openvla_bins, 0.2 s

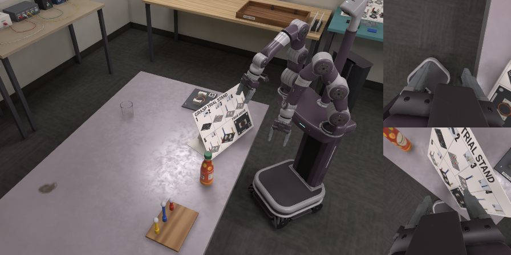R 281 -168 1726, -33 79 52, -40 -61 68, 74. L 477 76 1744, -17 89 43, -88 -33 34, 74. Base. Camera 1341, 1 -74 -67

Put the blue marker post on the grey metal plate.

128 128 128 128 128 128 202 128 128 128 128 128 128 201 171 154 125
